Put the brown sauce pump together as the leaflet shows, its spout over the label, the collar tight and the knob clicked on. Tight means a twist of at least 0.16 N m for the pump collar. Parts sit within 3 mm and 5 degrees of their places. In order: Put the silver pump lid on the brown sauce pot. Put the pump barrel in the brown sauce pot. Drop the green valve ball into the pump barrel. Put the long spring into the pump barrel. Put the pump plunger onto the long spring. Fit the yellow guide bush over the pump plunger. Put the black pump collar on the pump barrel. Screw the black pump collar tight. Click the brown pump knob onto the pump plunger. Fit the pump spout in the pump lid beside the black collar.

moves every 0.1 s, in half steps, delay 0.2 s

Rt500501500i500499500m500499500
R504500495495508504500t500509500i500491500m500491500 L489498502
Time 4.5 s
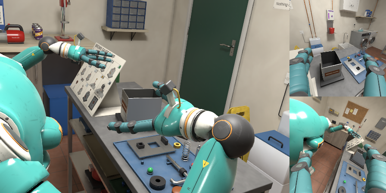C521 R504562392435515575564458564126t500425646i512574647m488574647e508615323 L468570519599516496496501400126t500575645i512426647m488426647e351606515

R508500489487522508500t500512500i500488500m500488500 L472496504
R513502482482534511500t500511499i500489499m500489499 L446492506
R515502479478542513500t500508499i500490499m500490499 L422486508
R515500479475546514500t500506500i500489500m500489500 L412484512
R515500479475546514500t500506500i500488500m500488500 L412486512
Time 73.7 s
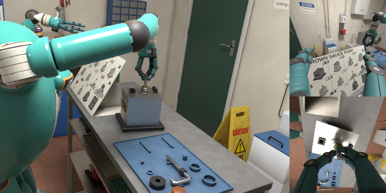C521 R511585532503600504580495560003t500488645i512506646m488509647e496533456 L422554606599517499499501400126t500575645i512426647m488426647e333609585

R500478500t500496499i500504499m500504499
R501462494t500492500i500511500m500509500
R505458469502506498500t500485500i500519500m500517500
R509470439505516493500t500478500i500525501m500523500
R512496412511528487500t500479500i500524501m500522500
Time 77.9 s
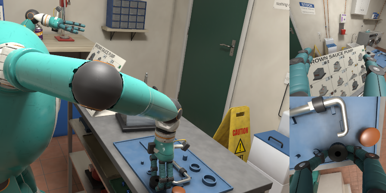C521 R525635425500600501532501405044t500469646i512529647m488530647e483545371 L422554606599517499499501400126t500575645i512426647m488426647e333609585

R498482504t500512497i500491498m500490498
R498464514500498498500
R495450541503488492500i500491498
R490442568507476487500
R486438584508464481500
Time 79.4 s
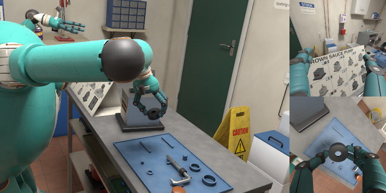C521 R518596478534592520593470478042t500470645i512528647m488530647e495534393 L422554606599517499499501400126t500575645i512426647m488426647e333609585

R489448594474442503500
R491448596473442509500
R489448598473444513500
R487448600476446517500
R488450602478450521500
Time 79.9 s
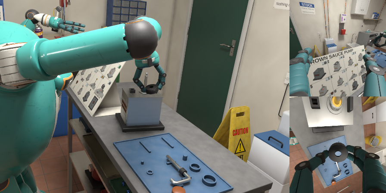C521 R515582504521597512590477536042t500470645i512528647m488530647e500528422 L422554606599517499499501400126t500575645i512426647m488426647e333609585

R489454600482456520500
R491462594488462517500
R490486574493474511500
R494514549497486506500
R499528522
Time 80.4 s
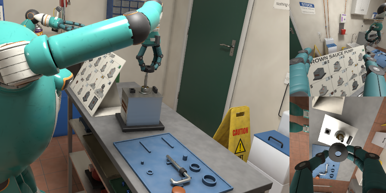C521 R512572527501600502573498568042t500470645i512528647m488530647e496527452 L422554606599517499499501400126t500575645i512426647m488426647e333609585

R503528506
R502524500500500498500
R500522500
R500516500
hold
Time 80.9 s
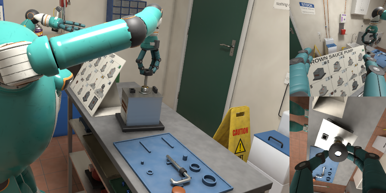C521 R511579532500600500570500571042t500470645i512528647m488530647e494531460 L422554606599517499499501400126t500575645i512426647m488426647e333609585

R500500500
hold
hold
R500504500
R498510500500500498500
R498514500500500496500
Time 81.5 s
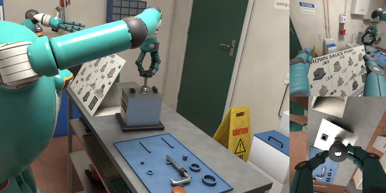C521 R511580532500600500570500571042t500470645i512528647m488530647e494532460 L422554606599517499499501400126t500575645i512426647m488426647e333609585

R500514500
R500520500
R500526500e504506496
R500538500e506510495
R500544498e507518493
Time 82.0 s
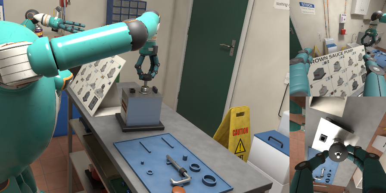C521 R511585532502600500570499571042t500470645i512528647m488530647e495533459 L422554606599517499499501400126t500575645i512426647m488426647e333609585

R500538498
R500522500
R500514500
hold
R500500500
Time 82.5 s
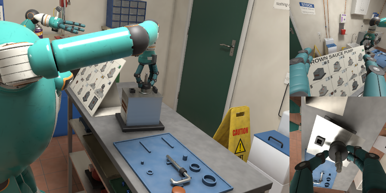C521 R511593532502600500570499571042t500470645i512528647m488530647e496537458 L422554606599517499499501400126t500575645i512426647m488426647e333609585

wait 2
R500500502500524500500
R498500502500554500500
R498500502500580498500
R498500504500600498500
R500500504500608498500
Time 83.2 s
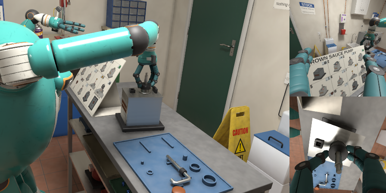C521 R511593532502600499587499550042t500470645i512528647m488530647e496536459 L422554606599517499499501400126t500575645i512426647m488426647e333609585

R500500504500610498500
R500502504500610498500
R500502502502610498500
R502502502502610498500
R502502502500610500500e493488505
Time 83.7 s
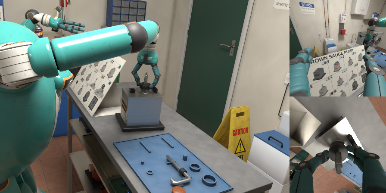C521 R511594532501600498589498454042t500470645i512528647m488530647e494535461 L422554606599517499499501400126t500575645i512426647m488426647e333609585

R502500504500610500500
R502500502500608498500
R502502502500610498500
R502502500500610500500
R502502500500610500500
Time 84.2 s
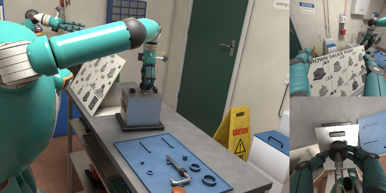C521 R512594532499600499507499400042t500471645i512529647m488530647e493532461 L422554606599517499499501400126t500575645i512426647m488426647e333609585

R502500500500610500500
R500500500498608500500
R500502500498610500500e494480501
R500502498500610498500
R500502498500610498500
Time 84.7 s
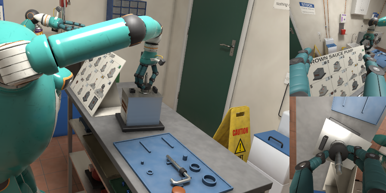C521 R512594532497600500425498434042t500471645i512529647m488530647e493530460 L422554606599517499499501400126t500575645i512426647m488426647e333609585

R500500500500608500500
R500500500498610500500
R500502500498610500500
R498502500500610500500
R498502500500608500500
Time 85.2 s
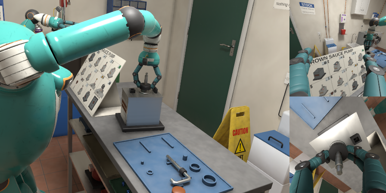C521 R512594532499600502408499540042t500471645i512529647m488530647e490523460 L422554606599517499499501400126t500575645i512426647m488426647e333609585

R498502500500608500500
R498500500500592500500
R500500500500566500500
R500500500500536500500
hold
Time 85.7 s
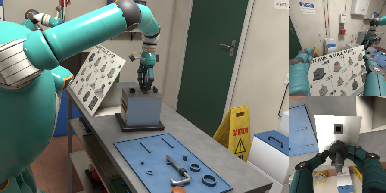C521 R511594532501600502476498597042t500471645i512529647m488530647e488519461 L422554606599517499499501400126t500575645i512426647m488426647e333609585

R500500500500502500500
hold
Rt500508498i500493498m500492498
R502500500500494500500t500503500i500498500m500497500
R502498502500486500500t500499500i500501500m500501500
R502496502498468500500t500498500i500502500m500502500
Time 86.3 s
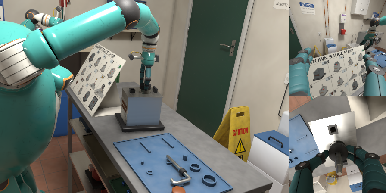C521 R511594532501600502486498599042t500470645i512529647m488530647e487518462 L422554606599517499499501400126t500575645i512426647m488426647e333609585

R502496502498446500500t500497500i500503500m500504500
R500498502498418502500i500503500m500504500
R500498502498398502500t500498500m500502500
R502500500498388502500i500502500e506514499
R502500500500386500500
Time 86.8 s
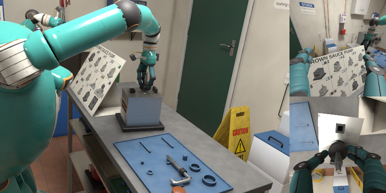C521 R511593532500600501440499580049t500467646i512532647m488534647e489522462 L422554606599517499499501400126t500575645i512426647m488426647e333609585

R498500502500386500500
R498500502500386502500
R500500502500386502500
R500500502502386500500
R500500500500386500500
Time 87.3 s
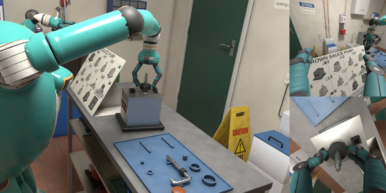C521 R512593532499600500401499487051t500465646i512534647m488534647e491526461 L422554606599517499499501400126t500575645i512426647m488426647e333609585

R500500500500386500500
R498502500500388502500
R498500500500386502500
R498500500500386502500
R498500502502388500500
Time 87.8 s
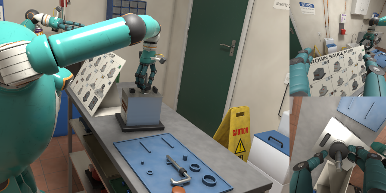C521 R511593532500600500464500407051t500465646i512534647m488534647e494531460 L422554606599517499499501400126t500575645i512426647m488426647e333609585

R500500500502386500500e504506498
R500500498500386500500
R500500500500386502500
R498502500500386502500
R498502500500386500500
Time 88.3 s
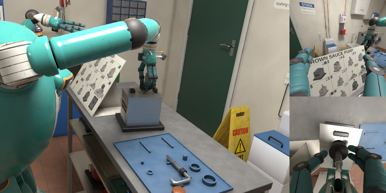C521 R511593532500600500563500423051t500465646i512534647m488534647e495534459 L422554606599517499499501400126t500575645i512426647m488426647e333609585

R500500498500386500500
R500500498500388502500
R500500498500388502500
R500500500500386500500
R500500500500390500500
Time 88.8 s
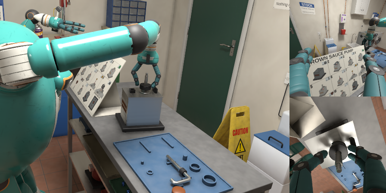C521 R511593532500600500600500507051t500465646i512534647m488534647e496536459 L421554606599517499499501400126t500575645i512426647m488426647e333609585

R500500500500408502500
R500500500500430502500
R500500500500462500500e500496500
hold
R500500500500498500500
